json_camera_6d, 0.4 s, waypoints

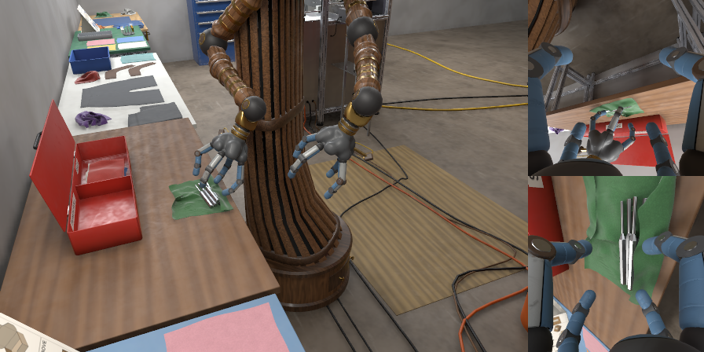R -179 17 1323, -52 83 20, 82 55 -15, 100, tips 0 -58 179, 62 0 179, 0 61 179, -62 0 179. L 153 -8 1238, -48 71 52, 48 71 -52, 160, tips 0 89 179, 90 0 179, 0 -90 179, -90 0 179. Base. Camera 1599, -3 -86 -51
{"right": {"position": [-0.179, 0.017, 1.323], "rotation": [0.232, -0.089, 0.969, 0.823, 0.548, -0.146], "gripper": 0.100, "thumb": [0.000, -0.058, 0.179], "index": [0.062, 0.000, 0.179], "middle": [0.000, 0.061, 0.179], "ring": [-0.062, 0.000, 0.179]}, "left": {"position": [0.153, -0.008, 1.238], "rotation": [0.738, -0.003, 0.675, 0.478, 0.707, -0.520], "gripper": 0.160, "thumb": [0.000, 0.089, 0.179], "index": [0.090, 0.000, 0.179], "middle": [0.000, -0.090, 0.179], "ring": [-0.090, 0.000, 0.179]}, "base": [0.000, 0.000, 0.000]}

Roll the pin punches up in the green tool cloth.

{"right": {"position": [-0.175, 0.027, 1.328], "rotation": [0.246, -0.121, 0.962, 0.846, 0.511, -0.152], "gripper": 0.086, "thumb": [0.000, -0.052, 0.179], "index": [0.055, 0.000, 0.179], "middle": [0.000, 0.053, 0.179], "ring": [-0.054, 0.000, 0.179]}, "left": {"position": [0.154, -0.008, 1.238], "rotation": [0.737, -0.004, 0.676, 0.480, 0.707, -0.519], "gripper": 0.159, "thumb": [0.000, 0.090, 0.179], "index": [0.090, 0.000, 0.178], "middle": [0.000, -0.089, 0.178], "ring": [-0.090, 0.000, 0.178]}, "base": [0.000, 0.000, 0.000]}
